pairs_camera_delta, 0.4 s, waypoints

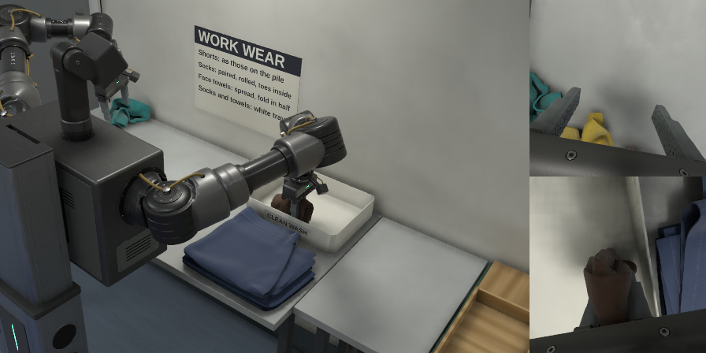R 93 110 1776, -5 84 53, -59 41 -70, 18. L -477 -220 1988, 1 74 67, -45 61 -66, 87. Base. Camera 1847, 5 -84 -54

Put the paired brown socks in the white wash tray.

R: position x=+0 y=+15 z=+12 rotation rx=-1.9 ry=-0.7 rz=+1.5 grip=-3 | L: position x=-57 y=-27 z=+22 rotation rx=+2.6 ry=-1.6 rz=-1.5 grip=+6
